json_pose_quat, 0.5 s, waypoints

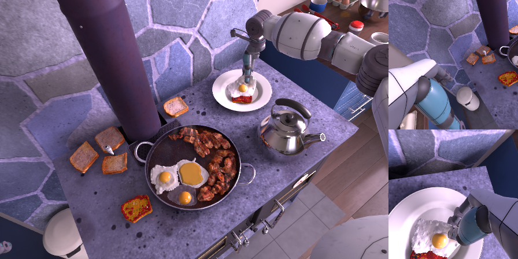R 866 -445 54, -41 42 -81, 56 -58 -58, 0, tips 21 51 153, 34 64 155, 8 63 154. L 515 481 334, 0 0 -100, -100 0 0, 119, tips 21 14 152, 30 -130 154, 6 -130 154. Base. Camera 268 185 839, 52 -28 -80, -56 -82 -7
{"right": {"position": [0.866, -0.445, 0.054], "rotation": [0.285, -0.882, -0.356, 0.115], "gripper": 0.000, "thumb": [0.021, 0.051, 0.153], "index": [0.034, 0.064, 0.155], "middle": [0.008, 0.063, 0.154]}, "left": {"position": [0.515, 0.481, 0.334], "rotation": [0.000, 0.707, -0.707, 0.000], "gripper": 0.119, "thumb": [0.021, 0.014, 0.152], "index": [0.030, -0.130, 0.154], "middle": [0.006, -0.130, 0.154]}, "base": [0.000, 0.000, 0.000]}

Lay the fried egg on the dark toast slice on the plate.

{"right": {"position": [0.864, -0.443, 0.050], "rotation": [0.284, -0.883, -0.356, 0.115], "thumb": [0.024, 0.076, 0.142], "index": [0.030, 0.048, 0.149], "middle": [0.007, 0.051, 0.148]}, "left": {"position": [0.515, 0.482, 0.334]}}
